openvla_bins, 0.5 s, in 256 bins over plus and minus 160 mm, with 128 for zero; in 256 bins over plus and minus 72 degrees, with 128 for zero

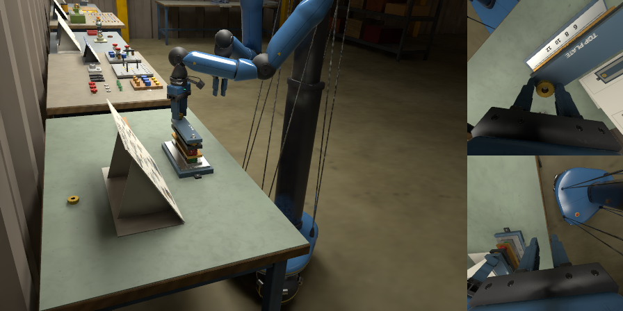R -62 -268 1639, -11 93 35, 90 -5 43, 26. L -214 -162 1506, -5 90 44, -44 38 -81, 42. Base. Camera 691, 5 -89 -44

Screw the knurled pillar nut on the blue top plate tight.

128 128 128 128 128 128 71 128 128 128 134 33 81 114 128 128 128
